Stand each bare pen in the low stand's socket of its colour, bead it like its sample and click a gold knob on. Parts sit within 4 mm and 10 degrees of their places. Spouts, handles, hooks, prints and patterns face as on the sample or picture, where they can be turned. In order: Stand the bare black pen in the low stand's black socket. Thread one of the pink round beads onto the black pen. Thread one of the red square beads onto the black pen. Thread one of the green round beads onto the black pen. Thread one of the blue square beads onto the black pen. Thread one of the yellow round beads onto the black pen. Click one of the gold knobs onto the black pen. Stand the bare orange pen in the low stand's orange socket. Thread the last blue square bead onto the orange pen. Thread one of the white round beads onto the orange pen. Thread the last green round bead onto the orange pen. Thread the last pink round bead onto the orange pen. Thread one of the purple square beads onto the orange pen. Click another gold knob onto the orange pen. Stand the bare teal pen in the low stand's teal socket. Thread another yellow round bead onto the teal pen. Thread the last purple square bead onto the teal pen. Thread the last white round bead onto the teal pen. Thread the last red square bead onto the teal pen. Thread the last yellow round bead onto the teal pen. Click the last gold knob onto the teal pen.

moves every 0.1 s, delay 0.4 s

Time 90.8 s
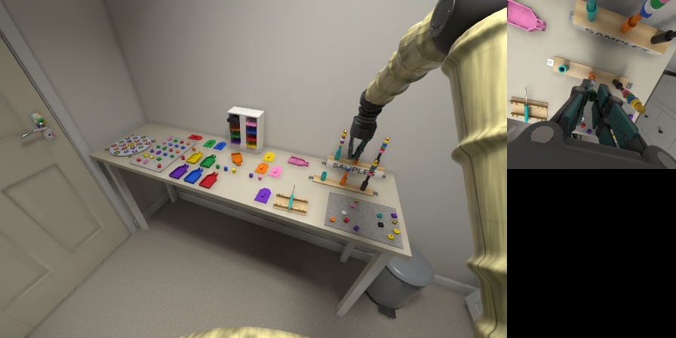C539 R607616426500600501592500462014e573499326

R500521501
R500515500
R499507500500500500514
hold
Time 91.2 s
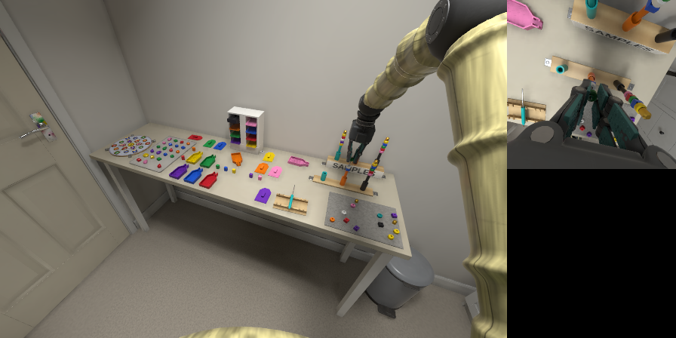C539 R607622426500600501593501462014e574502328

R499500499
hold
hold
hold
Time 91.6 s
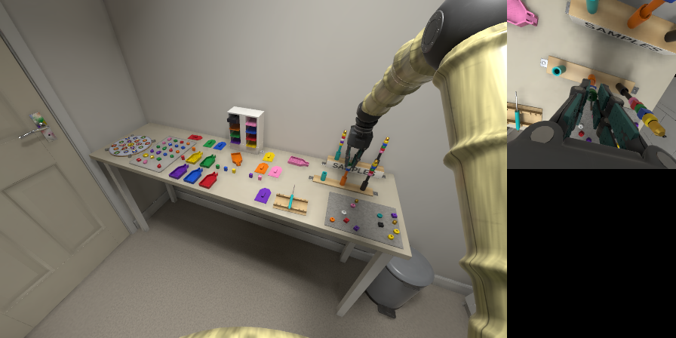C539 R607627426499600501593501462029e575504330

R496499492
R493498483
R489498471
R487500463
R491508459
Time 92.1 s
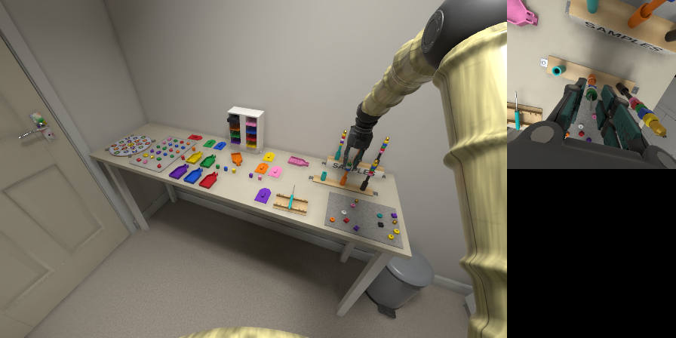C539 R607627426499600501593501462029e575504330

R498517460
R506526463
R510532467
R509534473
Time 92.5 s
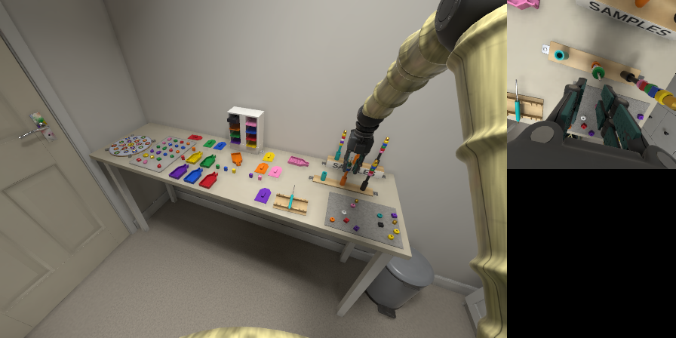C539 R602627412499600501593501462029e572494322

R506533480
R503527487
R501519493
R500509497
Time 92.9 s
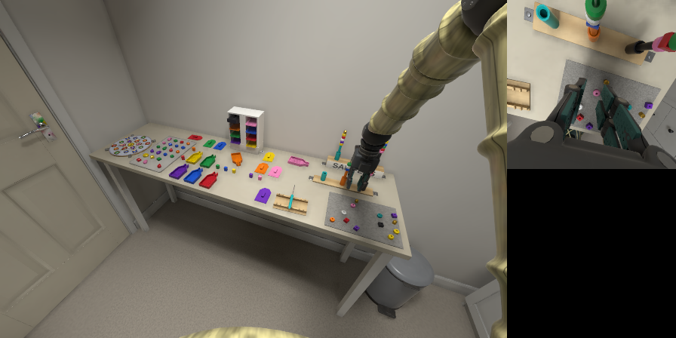C539 R605639397499600501593501462029e577493321

hold
hold
hold
hold
